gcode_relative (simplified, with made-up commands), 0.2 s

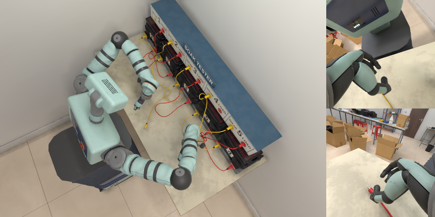R 424 -389 55, 8 -54 -84, -99 -15 0, 13, tips 14 21 90, 14 58 92, 6 36 62. L 355 41 91, 11 22 -97, 89 42 20, 14, tips 14 -21 90, 14 -58 92, 6 -37 62. Base. Camera 207 -456 1265, 20 32 -93, 87 -49 2

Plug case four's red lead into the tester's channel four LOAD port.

T1 G91 G1 X0.0 Y0.0 Z0.0 A0.0 B0.0 C0.0 S13.7
T2 G91 G1 X-25.5 Y-34.3 Z-18.9 A2.0 B11.1 C24.3 S14.0
